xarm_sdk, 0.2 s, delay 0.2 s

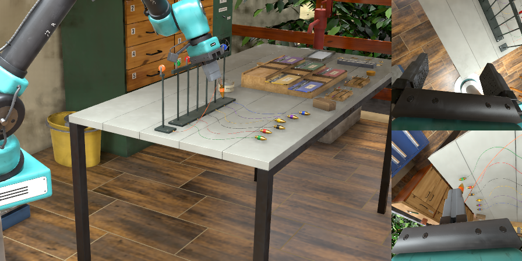R 642 -294 209, 22 -32 -92, 2 95 -33, 0. L 565 266 389, 55 -17 -82, -30 -95 0, 94. Camera -436 -1583 639, 58 74 -34, 79 -61 1
right.set_servo_cartesian([641.7, -293.7, 209.5, -160.5, 12.2, -177.2])
right.set_gripper_position(0)
left.set_servo_cartesian([565.3, 265.9, 388.7, 179.9, -35.0, -17.4])
left.set_gripper_position(850)

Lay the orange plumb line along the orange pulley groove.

right.set_servo_cartesian([633.0, -261.6, 231.2, -169.2, 17.6, -193.3])
right.set_gripper_position(1)
left.set_servo_cartesian([565.4, 265.8, 388.7, 179.9, -35.0, -17.4])
